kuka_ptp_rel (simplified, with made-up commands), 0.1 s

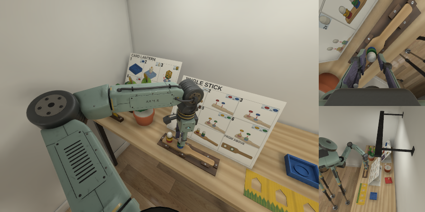R joints -51 107 82 125 -109 -86 9, 595 -97 78, 0 0 -100, -99 -11 0, 32. Torso joints 604. Base. Camera 242 0 545, 78 0 -62, 0 -100 0

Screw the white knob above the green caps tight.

PTP_REL {A1 0.00, A2 1.04, A3 0.35, A4 -0.05, A5 -0.70, A6 0.79, A7 -10.64}
